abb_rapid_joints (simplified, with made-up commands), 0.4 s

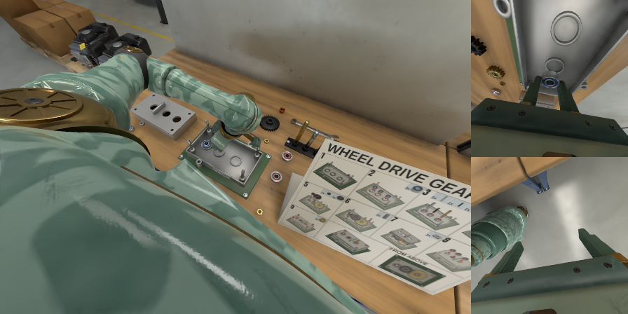R joints 170 38 108 132 30 10 -111, 120 -527 130, 0 -1 -100, 1 -100 1, 110. L joints 69 55 -90 131 116 -142 50, 315 295 80, -3 43 -90, -99 -11 -2, 34. Torso joints 370. Base. Head 40 60. Camera 106 43 539, 38 32 -87, 64 -77 0
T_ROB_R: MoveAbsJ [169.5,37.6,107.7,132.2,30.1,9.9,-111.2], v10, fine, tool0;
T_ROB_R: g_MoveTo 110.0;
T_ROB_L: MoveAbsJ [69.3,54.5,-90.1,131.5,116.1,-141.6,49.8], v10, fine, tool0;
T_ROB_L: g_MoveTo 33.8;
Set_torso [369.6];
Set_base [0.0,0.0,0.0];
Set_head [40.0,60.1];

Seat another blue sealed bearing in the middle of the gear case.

T_ROB_L: MoveAbsJ [67.9,54.3,-90.5,130.7,114.7,-140.6,50.2], v30, fine, tool0;
T_ROB_L: g_MoveTo 23.8;
